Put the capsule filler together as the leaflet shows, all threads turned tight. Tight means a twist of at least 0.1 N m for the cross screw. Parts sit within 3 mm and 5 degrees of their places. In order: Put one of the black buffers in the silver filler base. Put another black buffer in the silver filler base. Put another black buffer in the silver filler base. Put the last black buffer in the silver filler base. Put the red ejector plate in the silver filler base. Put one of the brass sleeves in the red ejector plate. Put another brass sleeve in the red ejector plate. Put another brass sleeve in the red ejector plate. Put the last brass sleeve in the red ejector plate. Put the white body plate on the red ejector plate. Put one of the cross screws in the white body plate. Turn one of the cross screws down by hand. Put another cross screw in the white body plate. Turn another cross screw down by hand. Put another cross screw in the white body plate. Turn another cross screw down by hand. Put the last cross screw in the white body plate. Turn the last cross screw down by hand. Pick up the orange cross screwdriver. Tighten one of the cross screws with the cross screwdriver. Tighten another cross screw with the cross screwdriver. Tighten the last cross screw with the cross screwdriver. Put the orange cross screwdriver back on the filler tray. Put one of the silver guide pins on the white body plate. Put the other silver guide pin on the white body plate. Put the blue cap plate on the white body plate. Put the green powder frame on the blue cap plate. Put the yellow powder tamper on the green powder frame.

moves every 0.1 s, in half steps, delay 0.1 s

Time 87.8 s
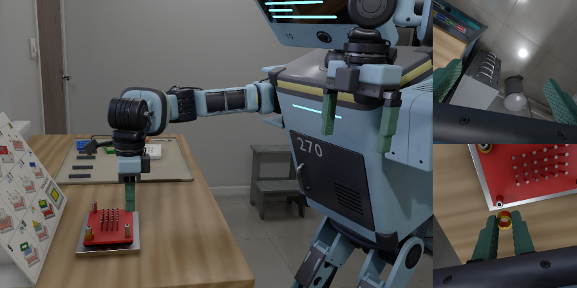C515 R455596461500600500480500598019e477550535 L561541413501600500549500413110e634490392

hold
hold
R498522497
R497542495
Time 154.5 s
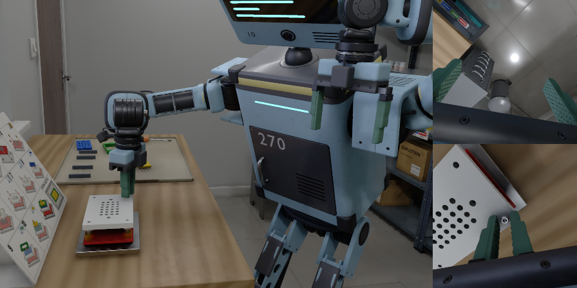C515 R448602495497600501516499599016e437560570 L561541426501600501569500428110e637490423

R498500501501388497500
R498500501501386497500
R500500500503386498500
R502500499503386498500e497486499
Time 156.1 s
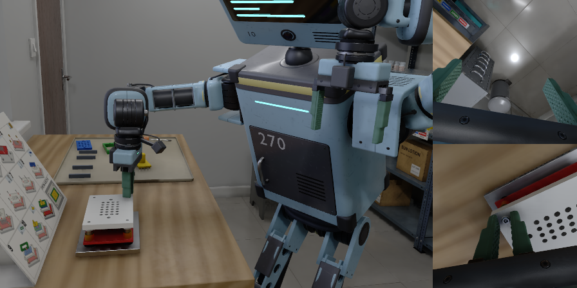C515 R448602495498600501506502400016e436554570 L561541426501600501569500428110e637490423

R500500500501388497500
R500500500502388496500
R500500500503386498500e499490498
R500500500503386498500
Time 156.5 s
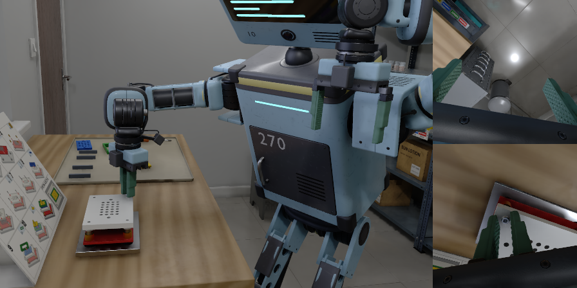C515 R448602495498600501584502445016e436552570 L561541426501600501569500428110e637490423

R500500500502394499500
R500500500502434499500
R500500500500476500500
hold
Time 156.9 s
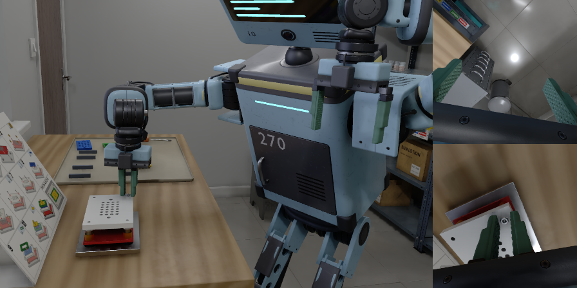C515 R448602495498600502600502502016e436552570 L561541426501600501569500428110e637490423

hold
R500500500500546500484
R500500500498594501500
R500500500498612501500
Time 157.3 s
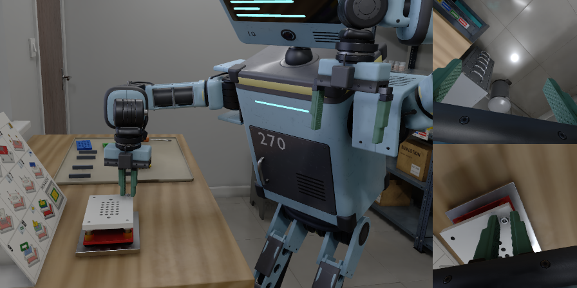C515 R447602495498600502598502481010e436552570 L561541426501600501569500428110e637490423

R500500500498612504500e500500500
R500500500498614504500
R500500500497614502500
R500500500498612501500
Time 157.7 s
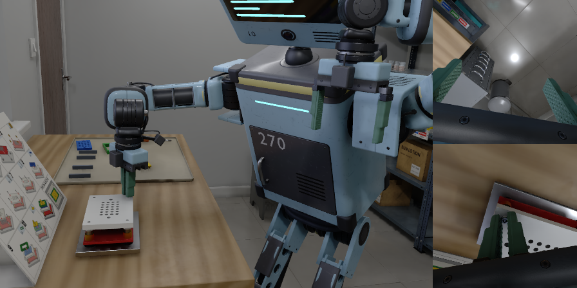C515 R448602495497600501552503414009e436553570 L561541426501600501569500428110e637490423

R500500500498612501500
R500500500498614504500
R499500503498614504500e499500503
R499500503497612502500
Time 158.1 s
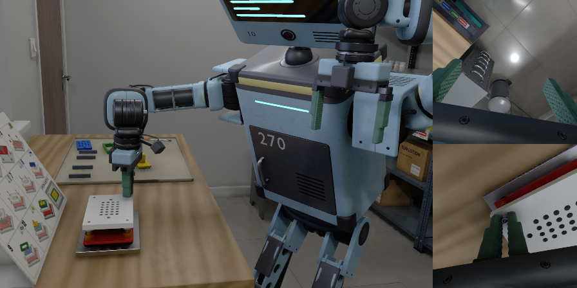C515 R448602495498600502481501402009e436555570 L561541426501600501569500428110e637490423

R499500503498612501500
R499500503499614503500
R499500503499614503500
R499500503498612504500
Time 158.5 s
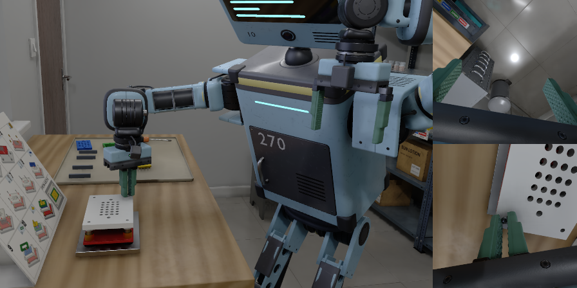C515 R448602495498600501414499448009e436556570 L561541426501600501569500428110e637490423

R501500502498612504500e500500500
R501498502499614503500
R501498502498614501500
R501498502498614501500
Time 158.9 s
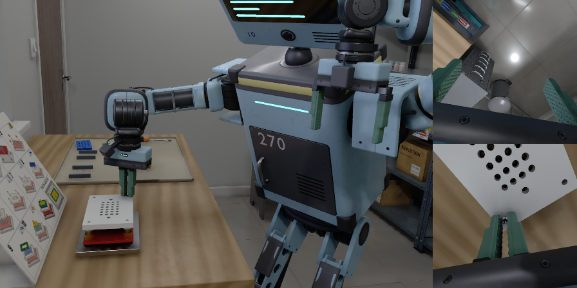C515 R447603495498600501408497539009e437557570 L561541426501600501569500428110e637490422

R502498503499612503500
R501498502499612503500
R501498502498614504500
R501498502497614502500e501502502
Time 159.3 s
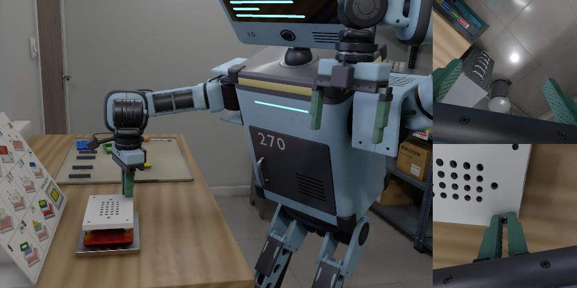C515 R447603495498600502467498594009e437559570 L561541426501600501569500428110e637490423

R501498502498612501500
R501498502498612501500
R503498501498614501500
R503498501498614504500
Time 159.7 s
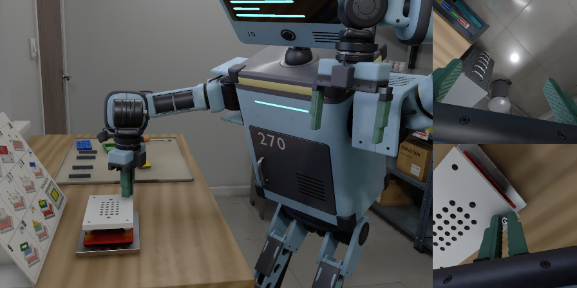C515 R447603495498600501538499592009e437560570 L561541426501600501569500428110e637490423

R503498501498598504510
R503498501500520500507
R500500500501436497500
R499500498501396497500e497486502
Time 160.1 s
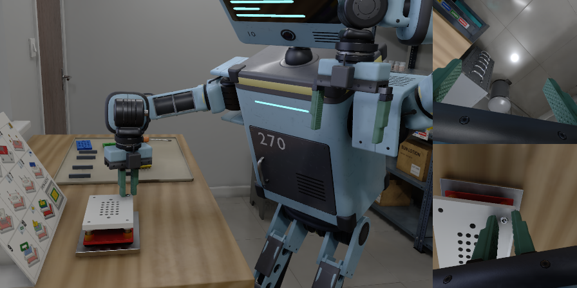C515 R448602495498600502577501564016e438562569 L561541426501600501569500428110e637490423

R500500500503388498500
R500500500503386498500
R500500500502386496500
R500500500501386497500
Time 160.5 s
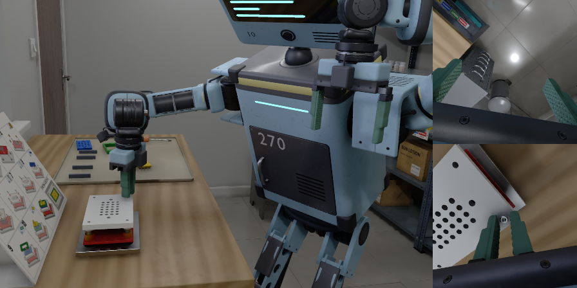C515 R448602495498600502516499599016e437560569 L561541426501600501569500428110e637490423

R498500501502388499500
R498500501502388499500e498486501
R500500500503388498500
R500500500502386496500
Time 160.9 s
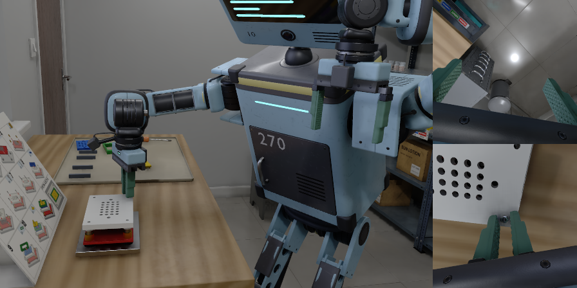C515 R447602495497600502429497571016e437557570 L561541426501600501569500428110e637490423

R500500500502386496500
R500500500501386497500
R500500500502388499500
R500500500502388499500
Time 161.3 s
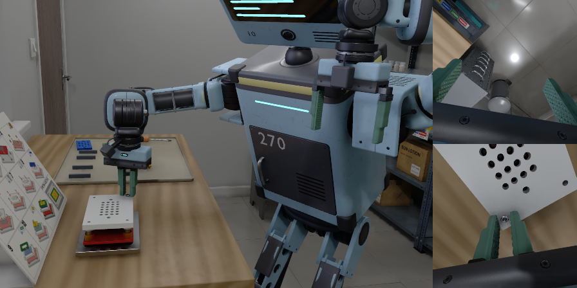C515 R448602495498600501400498505016e437557570 L561541426501600501569500428110e637490423

R500500500502388496500e498488501
R500500500502386496500
R500498500502386499500
R500500500502388499500
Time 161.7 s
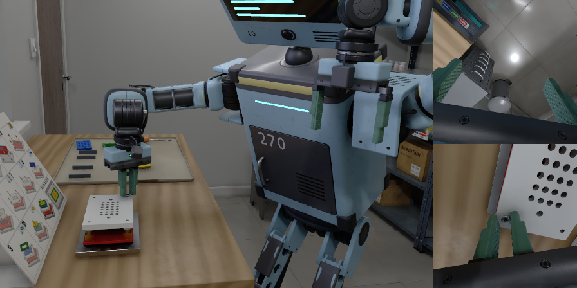C515 R447602495498600501437500422016e436554570 L561541426501600501569500428110e637490423

R500500500503388498500
R500500500503386498500
R500500500502386496500
R500500500502388496500e498490501
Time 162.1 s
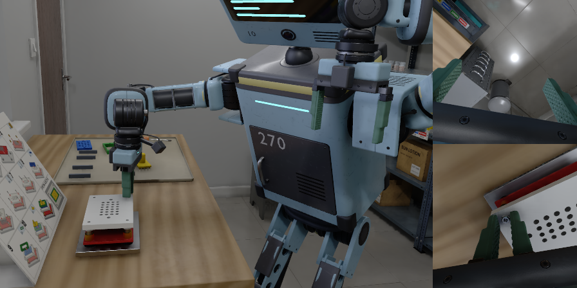C515 R448602495497600502506502400016e436554570 L561541426501600501569500428110e637490423

R500500500502388499500
R500500500502386499500
R500500500503386498500
R500500500502388496500
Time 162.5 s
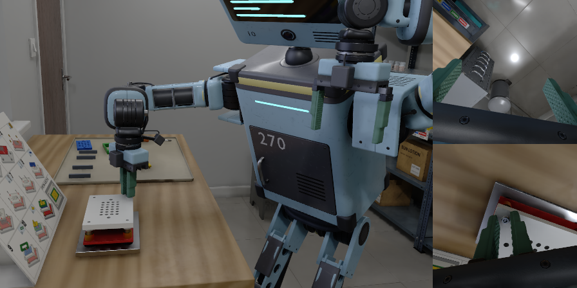C515 R448602495497600501584503446016e436552570 L561541426501600501569500428110e637490423

R500500500502396496500
R500500500502434499500
R500500500500474500500
hold
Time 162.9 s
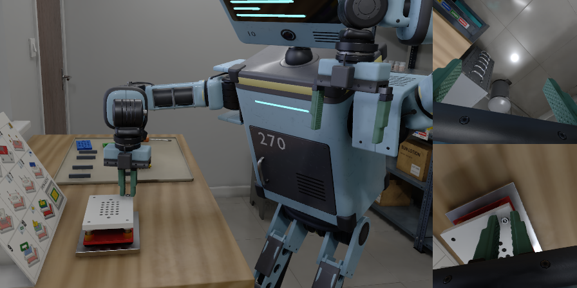C515 R448602495498600502600502503016e436552570 L561541426501600501569500428110e637490423

hold
R500500500499548503484e499494498
R500500500499594503500
R500498500498612501500
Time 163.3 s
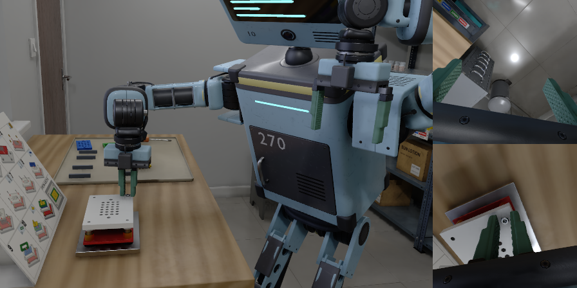C515 R448603495497600502598503481010e436552570 L561541426501600501569500428110e637490422

R500500500497612502500
R500498500498614504500
R500498500498614504500
R500498500497614502500
